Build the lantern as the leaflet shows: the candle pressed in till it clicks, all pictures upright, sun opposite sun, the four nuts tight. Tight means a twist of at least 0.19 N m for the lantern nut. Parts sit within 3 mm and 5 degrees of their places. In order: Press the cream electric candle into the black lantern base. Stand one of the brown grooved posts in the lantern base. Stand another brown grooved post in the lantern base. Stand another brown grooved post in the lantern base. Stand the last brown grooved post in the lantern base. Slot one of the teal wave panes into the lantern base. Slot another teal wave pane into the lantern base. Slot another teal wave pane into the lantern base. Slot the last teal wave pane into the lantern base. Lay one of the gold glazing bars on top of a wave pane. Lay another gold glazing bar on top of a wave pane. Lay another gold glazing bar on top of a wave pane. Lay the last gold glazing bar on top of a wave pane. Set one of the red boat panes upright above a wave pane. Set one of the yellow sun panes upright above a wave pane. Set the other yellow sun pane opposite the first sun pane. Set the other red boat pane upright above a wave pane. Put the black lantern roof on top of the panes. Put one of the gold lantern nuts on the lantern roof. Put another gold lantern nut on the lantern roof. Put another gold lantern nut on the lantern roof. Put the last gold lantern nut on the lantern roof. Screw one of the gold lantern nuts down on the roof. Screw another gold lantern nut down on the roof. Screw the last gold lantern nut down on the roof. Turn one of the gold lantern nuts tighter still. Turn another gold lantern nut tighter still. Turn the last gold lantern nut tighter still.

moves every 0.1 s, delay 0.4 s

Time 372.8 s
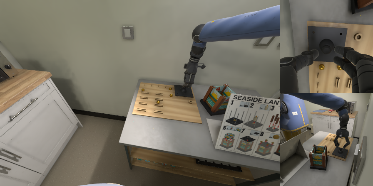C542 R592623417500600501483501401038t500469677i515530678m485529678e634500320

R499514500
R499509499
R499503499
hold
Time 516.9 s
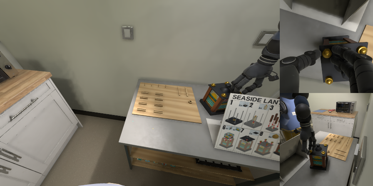C542 R649601367500600501402500481025t500475676i515523678m485523678e674488263

R498498500501449500500
R497498501501449500500e492489503
R498498499500449500500
R498498499500449500500
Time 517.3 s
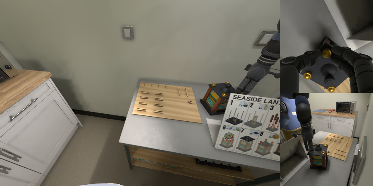C542 R650601367500600500440500420025t500475676i515523678m485523678e670483264

R498498499500450500500e491489503
R498499499500451500500
R497498499500451500500
R498498499500451500500e497497502
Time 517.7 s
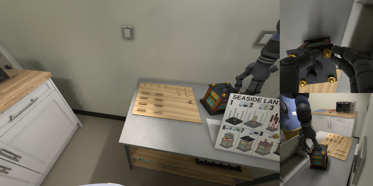C542 R649601368500600501520501402025t500475676i515523678m485523678e667478264

R499498499501451500500e500501501
R498499499501451500500e502503501
R498500498500451500500e501504502
R498499499500457500500e501504502
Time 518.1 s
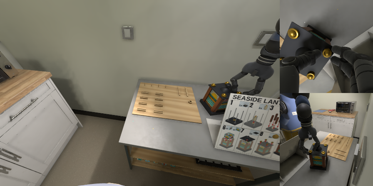C542 R649601367500600500573500432024t500476676i515523678m485523678e663473265

R499499499500475500500
hold
hold
Rt500501500i500499500m500498500
